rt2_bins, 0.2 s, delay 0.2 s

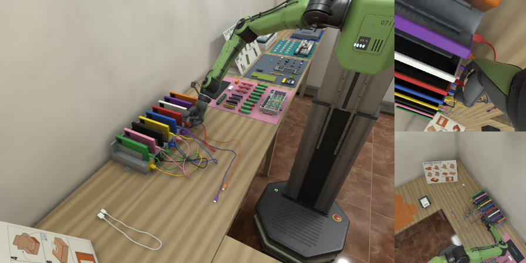R 333 -576 90, 99 -10 -12, -11 5 -99, 1, tips 20 36 107, 20 57 107, 6 45 62, -10 43 56. Base. Camera 1050 6 789, -63 -45 -63, -56 83 -2

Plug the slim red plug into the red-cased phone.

0 128 126 129 128 126 128 255 128 128 128 128 128 128 128 128 128 128 128 128 128 128 128
